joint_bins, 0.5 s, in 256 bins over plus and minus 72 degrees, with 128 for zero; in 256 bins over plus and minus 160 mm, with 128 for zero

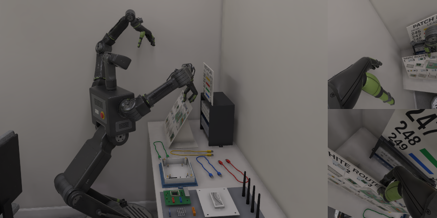R joints 125 21 -116 77 116 -85 78, 508 -94 243, -43 24 -87, 76 -43 -49, 0, tips 15 36 123, 21 49 124, 4 49 124, -13 49 122, -28 49 109. L joints 159 28 -101 64 114 -107 37, 385 185 594, 0 0 -100, -100 0 0, 96, tips 15 12 123, 21 -106 124, 4 -106 125, -13 -107 122, -28 -104 102. Torso joints 348. Base. Camera -813 -1777 905, 53 78 -32, 82 -57 -2

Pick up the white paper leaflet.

134 129 128 140 124 130 138 0 128 128 128 128 128 128 128 128 128 128 128 128 128 128 128 128 128 128 128 128 128 128 255 128 128 128 128 128 128 128 128 128 128 128 128 128 128 128 128 128 128 128
